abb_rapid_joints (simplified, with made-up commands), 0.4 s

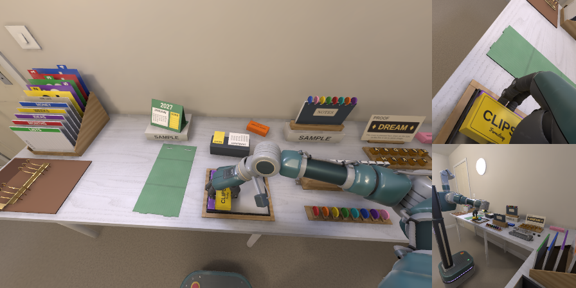R joints 68 50 -87 124 83 -52 -20, 369 -10 66, -1 0 -100, 1 100 0, 47, tips 15 15 124, 24 77 125, 7 78 125, -10 43 56, -22 42 51. Torso joints 633. Base. Camera 132 1 593, 67 4 -74, 6 -100 0
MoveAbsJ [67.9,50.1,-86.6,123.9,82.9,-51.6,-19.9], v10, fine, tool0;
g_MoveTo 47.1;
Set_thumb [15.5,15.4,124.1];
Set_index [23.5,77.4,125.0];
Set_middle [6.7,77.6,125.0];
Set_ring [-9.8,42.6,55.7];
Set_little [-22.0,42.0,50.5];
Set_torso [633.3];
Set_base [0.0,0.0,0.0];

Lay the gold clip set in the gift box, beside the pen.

MoveAbsJ [66.9,50.6,-86.7,123.5,82.5,-50.3,-21.8], v20, fine, tool0;
g_MoveTo 32.4;
Set_thumb [16.3,31.4,121.5];
Set_index [22.8,69.4,123.7];
Set_middle [6.5,69.6,123.3];
Set_ring [-9.9,42.8,55.5];
Set_little [-21.7,42.0,50.4];
Set_base [0.0,-0.1,0.0];
